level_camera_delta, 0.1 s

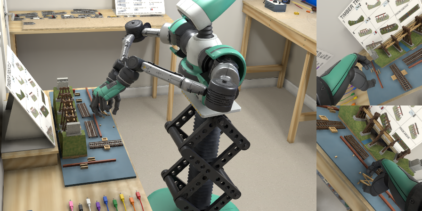R -203 949 1771, 0 100 -1, -83 0 -56, 37, tips 15 20 124, 24 73 126, 7 73 125, -10 40 66, -21 39 59. L -148 778 1443, 0 100 1, 96 0 29, 38, tips 15 -20 124, 24 -73 125, 6 -73 125, -10 -40 66, -21 -39 59. Base. Camera 981, 3 46 89, 100 -6 0

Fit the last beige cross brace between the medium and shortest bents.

R500507500500500500501t500500500i500499500m500500500r500500500l500500499 L500500500500500500501t500500500i500500500r500500500l501500500 B500500500
